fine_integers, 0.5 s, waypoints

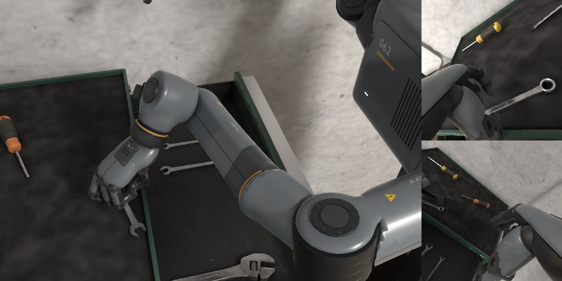R 460 -294 387, 0 0 -100, 100 0 0, 96, tips 17 -13 122, 29 106 124, 6 107 125, -18 107 121. L 620 -24 128, -1 1 -100, -90 -44 0, 16, tips 18 -24 108, 26 -67 109, 6 -44 75, -13 -40 67. Camera 582 502 772, -17 -69 -70, -97 23 1
46038,-29357,38651,-22199,-22219,4,9600,1683,-1268,12194,2905,10595,12350,560,10698,12462,-1797,10677,12109,62040,-2435,12849,-26553,16609,200,1571,1762,-2350,10776,2584,-6741,10864,560,-4400,7491,-1311,-4026,6666

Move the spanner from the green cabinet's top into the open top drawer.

46001,-29326,38670,-22198,-22215,2,9600,1682,-1267,12194,2905,10594,12350,560,10697,12462,-1797,10676,12109,62410,-2570,10085,-26551,16604,81,1191,1771,-2583,10767,2570,-6689,10937,560,-4384,7546,-1312,-4024,6716
